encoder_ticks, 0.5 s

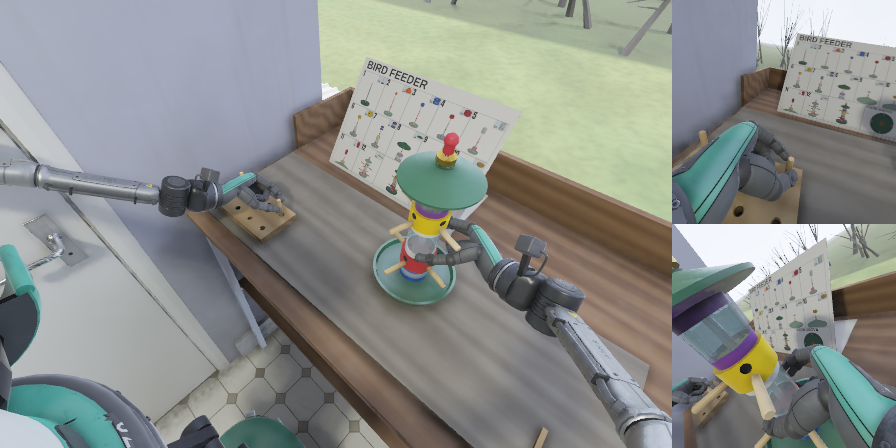R joints 95 29 -128 64 28 41 141, 589 -22 1067, -32 86 -39, 94 34 -1, 67, tips 16 5 125, 24 86 125, 6 87 125, -10 42 60, -22 41 54. L joints 118 89 -147 117 -7 -20 147, 491 320 1008, 46 -57 -68, -84 -53 -12, 5, tips 18 -35 124, 17 -66 126, 6 -43 74, -10 -40 66, -21 -39 60. Torso joints 363. Base. Camera 200 -159 1538, 48 47 -74, 69 -73 -1
3132,2378,592,2773,2363,2510,3653,67,16,5,125,24,86,125,6,87,125,-10,42,60,-22,41,54,3394,3056,371,3382,1974,1816,3726,5,18,-35,124,17,-66,126,6,-43,74,-10,-40,66,-21,-39,60,363,0,0,2048

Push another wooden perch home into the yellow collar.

2944,2581,921,3089,2478,2045,3403,76,15,1,125,24,92,125,6,92,125,-10,41,65,-21,40,58,3436,3063,408,3391,2299,1815,3170,8,15,-31,125,15,-63,126,6,-43,74,-10,-40,66,-21,-39,60,363,0,0,2048
